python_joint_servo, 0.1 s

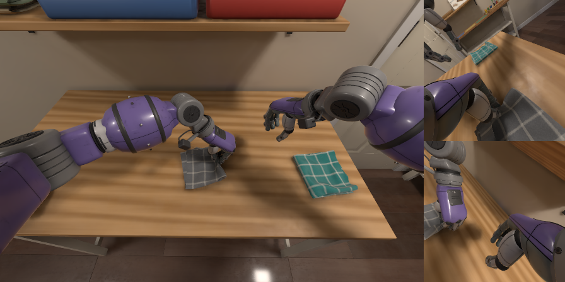R joints 74 59 -54 120 55 -67 31, 490 -180 942, 0 0 -100, 91 42 0, 29, tips 15 25 124, 21 69 125, 4 69 125, -12 69 122. L joints 84 25 -77 89 80 -61 -35, 465 -25 832, 0 9 -100, 1 100 9, 0, tips 14 -36 125, 20 -50 125, 3 -50 126, -13 -47 122. Torso joints 440. Base. Head 0 52. Camera 158 0 1317, 62 0 -78, 0 -100 0
right.servo_j([1.288, 1.038, -0.937, 2.103, 0.952, -1.164, 0.539])
right.gripper.move(0.029)
right.move_thumb(0.015, 0.025, 0.124)
right.move_index(0.021, 0.069, 0.125)
right.move_middle(0.004, 0.069, 0.125)
right.move_ring(-0.012, 0.069, 0.122)
left.servo_j([1.468, 0.442, -1.349, 1.547, 1.398, -1.059, -0.606])
left.gripper.move(0.000)
left.move_thumb(0.014, -0.036, 0.125)
left.move_index(0.020, -0.050, 0.125)
left.move_middle(0.003, -0.050, 0.126)
left.move_ring(-0.013, -0.047, 0.122)
torso.move(0.440)
base.move(0.000, 0.000, 0.000)
head.move(0.001, 0.899)

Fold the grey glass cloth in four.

right.move_ring(-0.012, 0.070, 0.122)
left.servo_j([1.514, 0.443, -1.354, 1.577, 1.389, -1.125, -0.552])
left.move_thumb(0.019, -0.066, 0.111)
left.move_index(0.019, -0.032, 0.117)
left.move_middle(0.004, -0.042, 0.121)
left.move_ring(-0.013, -0.048, 0.122)
